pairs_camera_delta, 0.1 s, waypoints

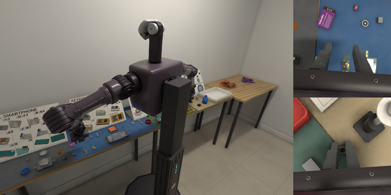R 450 49 1807, -1 60 80, 100 3 -1, 12. L -469 305 1123, -28 61 74, 84 -23 50, 39. Base. Camera 1667, 2 -89 -45

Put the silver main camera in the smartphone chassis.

R: position x=+0 y=-6 z=-2 rotation rx=-0.3 ry=-0.8 rz=-0.3 grip=-3 | L: position x=+0 y=+0 z=+0
